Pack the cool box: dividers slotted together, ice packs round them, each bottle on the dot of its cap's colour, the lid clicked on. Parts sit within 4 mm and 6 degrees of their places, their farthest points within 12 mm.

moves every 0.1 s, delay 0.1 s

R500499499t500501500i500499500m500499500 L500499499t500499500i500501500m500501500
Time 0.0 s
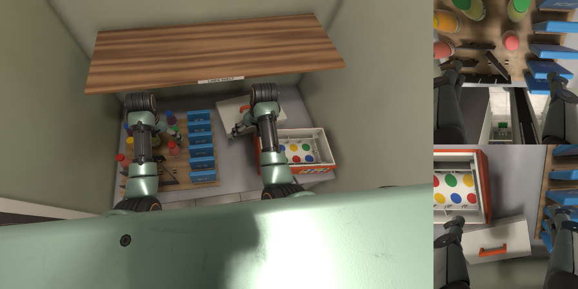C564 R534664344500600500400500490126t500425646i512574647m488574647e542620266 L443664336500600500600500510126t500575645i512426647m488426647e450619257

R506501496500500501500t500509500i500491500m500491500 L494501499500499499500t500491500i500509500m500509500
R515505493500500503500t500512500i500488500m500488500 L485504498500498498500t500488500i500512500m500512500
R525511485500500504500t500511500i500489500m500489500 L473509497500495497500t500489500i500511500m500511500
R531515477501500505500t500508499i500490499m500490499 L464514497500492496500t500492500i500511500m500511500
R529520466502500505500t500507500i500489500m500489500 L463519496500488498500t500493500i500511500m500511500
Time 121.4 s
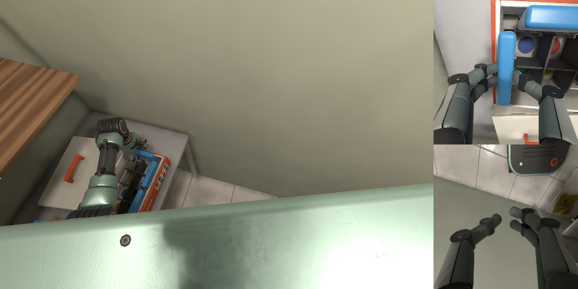C564 R555704271498599515401500490012t500485646i512514647m488514647e563608193 L413690333503600505471506404015t500516644i512483646m488483646e423620252

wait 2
Lt500485493i500513495m500513495
Lt500499500i500501500m500501500
Lt500501500i500499500m500499500
L500497499t500502500i500497500m500497500
L500491499t500503500i500496500m500496500
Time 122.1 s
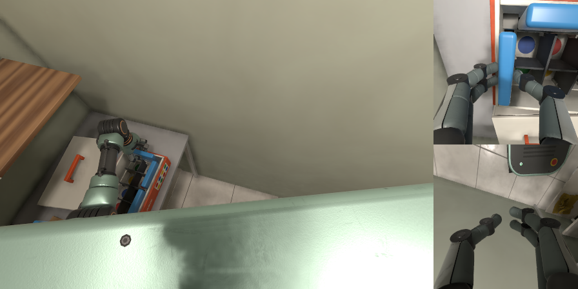C564 R555705271498599515401500490012t500485646i512514647m488514647e563608194 L413690333503600505471506404020t500519645i512481646m488481646e423620252

L500483498t500507500i500492500m500493500
L498477496499502500500t500508500m500493500
L494475491497504500500
L486479483494509499500t500503500
L479487475492513498500t500501501
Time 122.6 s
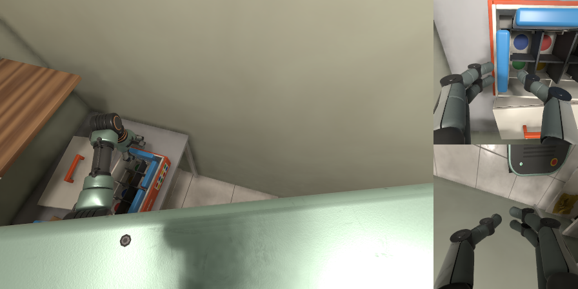C564 R555705271498599515401500490012t500485646i512514647m488514647e562608194 L410680330503600501466502406036t500527645i512474646m488474646e419620250

L475496470490516498500
L473501468489517498500
L473503467488517498500
L474504468488517499500
L474505467489517499500
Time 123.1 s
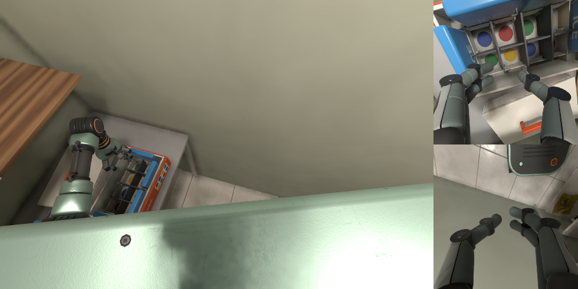C564 R555704271498599515401500490012t500485646i512514647m488514647e563608194 L396681314504598481440487421037t500527646i512474646m488474646e409617247

L473505466489517498500
L474505466489517498500
L474505466489517498500
L473505466489517499500
L474504466488516499500
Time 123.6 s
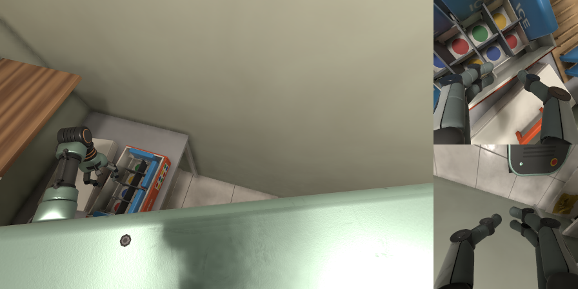C564 R555704271498599515401500490012t500485646i512514647m488514647e563608194 L382684296498592462419477447037t500527646i512473646m488474646e402615243

L475503466488516498500
L474503466489517498500
L472502465489517497500
L473501466488516497500
L471499466488516497500
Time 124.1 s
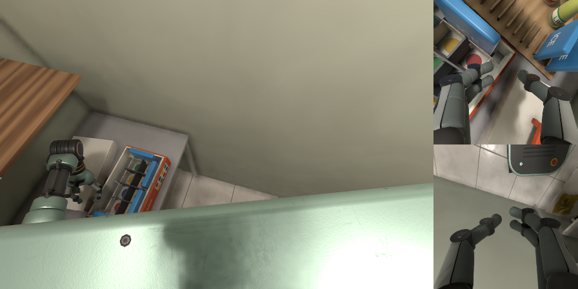C564 R555704271498599515401500490012t500485646i512514647m488514647e563608194 L368685279489583446406473478037t500527646i512473646m488474646e398613238

L470499466488516496500
L468498465488516495500
L467497466488515494500
L464497463489515492500
L463497462491515490500
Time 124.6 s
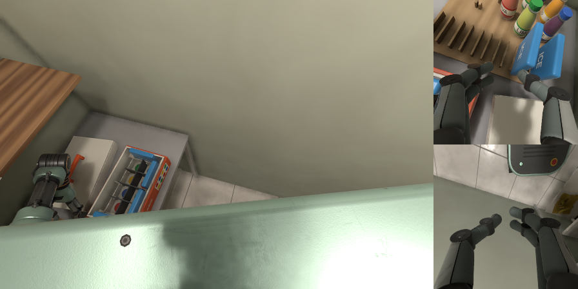C564 R555704271498599515401500490012t500485646i512514647m488514647e563608194 L351684260480572434402482509037t500527646i512473646m488474646e392609233

L465502461494513488500
L468507463497511487500
L477510470499507488500
L485509479501504490500
L494506489
